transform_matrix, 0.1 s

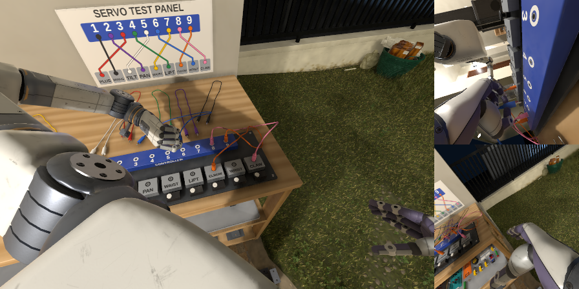R 426 -143 106, -21 82 -53, 98 15 -15, 96, tips 15 -12 123, 21 106 124, 4 106 125, -13 107 122, -28 104 102. L 339 384 83, 72 -54 -43, 58 81 -5, 1, tips 17 -34 106, 20 -56 108, 6 -45 62, -10 -43 56, -22 -42 51. Base. Head 40 50. Camera 109 49 525, 49 41 -77, 64 -77 0
right matrix: 0.043 0.977 -0.208 0.426 0.550 0.151 0.821 -0.143 0.834 -0.149 -0.531 0.106; gripper: 0.096; thumb: 0.015 -0.012 0.123; index: 0.021 0.106 0.124; middle: 0.004 0.106 0.125; ring: -0.013 0.107 0.122; little: -0.028 0.104 0.102
left matrix: -0.377 0.582 0.720 0.339 0.218 0.812 -0.542 0.384 -0.900 -0.047 -0.433 0.083; gripper: 0.001; thumb: 0.017 -0.034 0.106; index: 0.020 -0.056 0.108; middle: 0.006 -0.045 0.062; ring: -0.010 -0.043 0.056; little: -0.022 -0.042 0.051
base: 0.000 0.000 0.000
head: 0.696 0.874

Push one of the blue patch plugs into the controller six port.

right matrix: 0.043 0.977 -0.208 0.426 0.550 0.151 0.822 -0.143 0.834 -0.149 -0.531 0.106
left matrix: -0.381 0.581 0.719 0.339 0.221 0.813 -0.539 0.384 -0.898 -0.047 -0.438 0.072; gripper: 0.000; thumb: 0.018 -0.040 0.103; index: 0.020 -0.050 0.105; middle: 0.006 -0.045 0.063; ring: -0.010 -0.044 0.055; little: -0.021 -0.042 0.051
head: 0.694 0.873
